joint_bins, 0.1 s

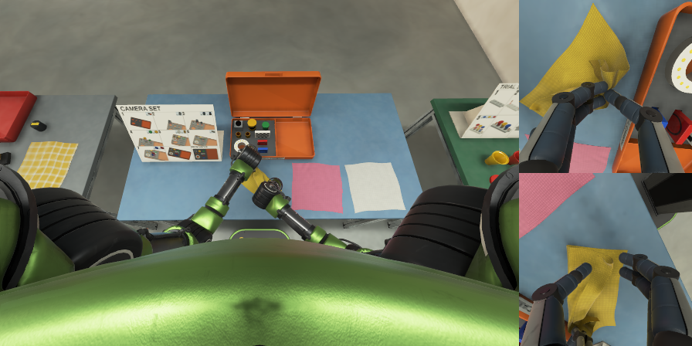R joints -47 -16 101 -39 -79 -95, 323 -55 52, -2 1 -100, -85 53 2, 38, tips 0 -28 146, 12 27 147, -12 27 147. L joints -29 -1 87 -23 -55 -140, 472 40 58, -3 -1 -100, 100 4 -3, 0, tips 0 7 143, 12 -5 145, -12 -6 145. Torso joints 823. Base. Head 0 69. Camera 88 0 953, 36 0 -93, 0 -100 0

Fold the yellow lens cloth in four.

128 132 121 128 127 134 78 128 128 128 128 128 128 128 129 128 128 128 128 128 128 128 0 128 128 128 128 128 128 128 128 128 128 128 128 128 128 128
